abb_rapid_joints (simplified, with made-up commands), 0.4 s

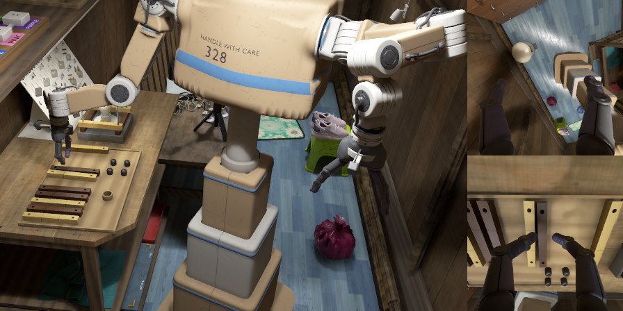R joints 18 10 69 66 57 -75 36, 161 -588 71, 0 0 -100, -94 -34 0, 24, tips 0 -21 146, 0 20 147. L joints 129 45 -125 92 -84 26 -140, 400 394 467, 0 0 -100, 0 -100 0, 126, tips 0 75 146, 0 -74 147. Torso joints 734. Base. Camera 1243 452 1113, -76 -29 -57, -41 91 7
T_ROB_R: MoveAbsJ [17.7,10.3,68.9,65.6,56.9,-74.7,35.5], v10, fine, tool0;
T_ROB_R: g_MoveTo 23.9;
T_ROB_R: Set_thumb [0.0,-20.8,145.9];
T_ROB_R: Set_index [0.0,19.7,146.8];
T_ROB_L: MoveAbsJ [129.1,45.2,-125.0,92.3,-83.7,26.2,-139.8], v10, fine, tool0;
T_ROB_L: g_MoveTo 126.1;
T_ROB_L: Set_thumb [0.0,74.6,146.0];
T_ROB_L: Set_index [0.0,-74.0,146.6];
Set_torso [733.6];
Set_base [0.0,0.0,0.0];

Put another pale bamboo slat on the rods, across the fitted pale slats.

T_ROB_R: MoveAbsJ [11.1,15.1,82.4,64.9,47.0,-77.5,29.4], v300, fine, tool0;
T_ROB_R: g_MoveTo 24.6;
T_ROB_R: Set_thumb [0.0,-21.1,145.9];
T_ROB_R: Set_index [0.0,20.4,146.8];
T_ROB_L: MoveAbsJ [128.9,45.0,-125.1,92.0,-83.6,26.2,-139.9], v10, fine, tool0;
Set_base [0.2,0.0,0.0];
